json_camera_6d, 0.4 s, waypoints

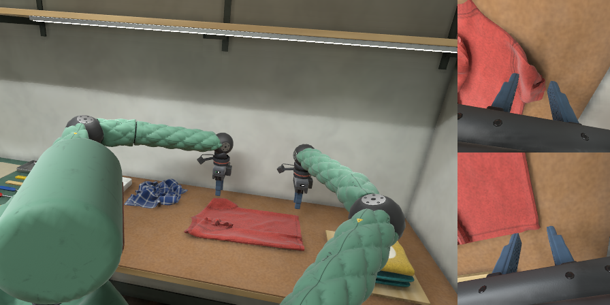R 279 206 1248, -7 94 34, 13 -33 93, 40. L -40 159 1297, -7 94 34, 16 -33 93, 45. Base. Camera 680, 7 -93 -35
{"right": {"position": [0.279, 0.206, 1.248], "rotation": [-0.989, -0.109, 0.097, 0.128, -0.334, 0.934], "gripper": 0.040}, "left": {"position": [-0.040, 0.159, 1.297], "rotation": [-0.984, -0.122, 0.127, 0.161, -0.329, 0.931], "gripper": 0.045}, "base": [0.000, 0.000, 0.000]}

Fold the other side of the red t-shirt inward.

{"right": {"position": [0.274, 0.241, 1.254], "rotation": [-0.989, -0.108, 0.097, 0.128, -0.329, 0.935], "gripper": 0.040}, "left": {"position": [-0.025, 0.186, 1.316], "rotation": [-0.970, -0.145, 0.193, 0.231, -0.324, 0.917], "gripper": 0.045}, "base": [0.000, 0.000, 0.000]}
